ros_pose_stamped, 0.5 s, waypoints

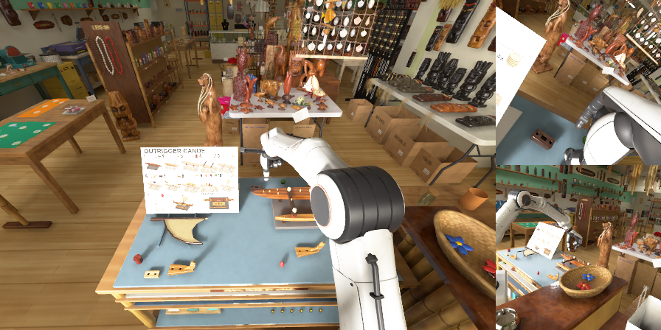R 720 383 138, 0 0 -100, 97 25 0, 25, tips 21 34 177, 22 99 178, 9 62 105, -14 57 93, -30 55 85. Base. Camera 22 191 757, 72 30 -62, 38 -92 0
pose: {position: {x: 0.7196, y: 0.3831, z: 0.1383}, orientation: {x: 0.611, y: 0.792, z: 0.001, w: 0.001}}
gripper: {position: 0.0245}
thumb: {thumb_x: 0.0213, thumb_y: 0.0344, thumb_z: 0.1769}
index: {index_x: 0.0219, index_y: 0.0987, index_z: 0.1779}
middle: {middle_x: 0.0090, middle_y: 0.0617, middle_z: 0.1052}
ring: {ring_x: -0.0137, ring_y: 0.0574, ring_z: 0.0934}
little: {little_x: -0.0302, little_y: 0.0554, little_z: 0.0846}
base: {forward: 0.0000, left: 0.0000, turn_left: 0.000}

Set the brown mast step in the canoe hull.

pose: {position: {x: 0.7118, y: 0.4264, z: 0.0910}, orientation: {x: 0.617, y: 0.787, z: -0.002, w: 0.001}}
thumb: {thumb_x: 0.0213, thumb_y: 0.0344, thumb_z: 0.1772}
index: {index_x: 0.0217, index_y: 0.0988, index_z: 0.1779}
middle: {middle_x: 0.0091, middle_y: 0.0616, middle_z: 0.1056}
little: {little_x: -0.0293, little_y: 0.0551, little_z: 0.0848}
base: {forward: 0.0000, left: -0.0001, turn_left: 0.000}
